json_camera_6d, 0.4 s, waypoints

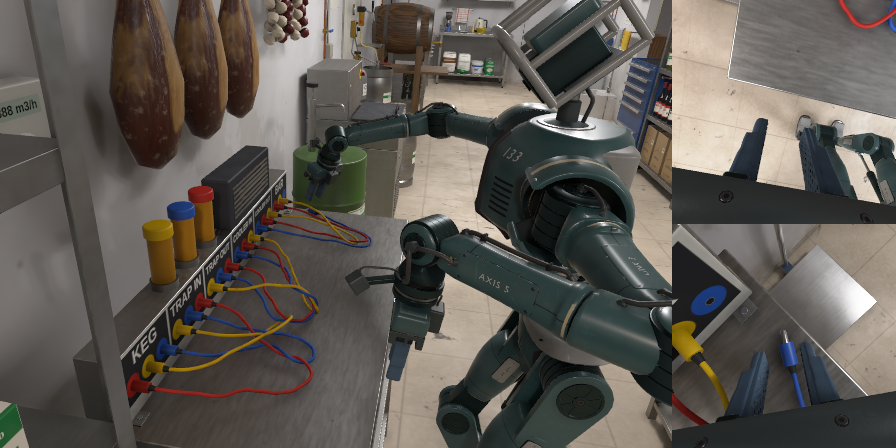R -67 -90 1589, -33 72 62, 68 -28 68, 32. L 89 206 771, -17 89 43, 18 -41 90, 32. Base. Camera 647, 3 -91 -42
{"right": {"position": [-0.067, -0.090, 1.589], "rotation": [-0.657, -0.642, 0.395, 0.678, -0.275, 0.681], "gripper": 0.032}, "left": {"position": [0.089, 0.206, 0.771], "rotation": [-0.970, -0.226, 0.090, 0.177, -0.405, 0.897], "gripper": 0.032}, "base": [0.000, 0.000, 0.000]}

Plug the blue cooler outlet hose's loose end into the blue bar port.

{"right": {"position": [-0.067, -0.040, 1.611], "rotation": [-0.677, -0.632, 0.376, 0.656, -0.288, 0.697], "gripper": 0.033}, "left": {"position": [0.089, 0.206, 0.771], "rotation": [-0.970, -0.226, 0.090, 0.177, -0.405, 0.897], "gripper": 0.032}, "base": [0.000, 0.000, 0.000]}
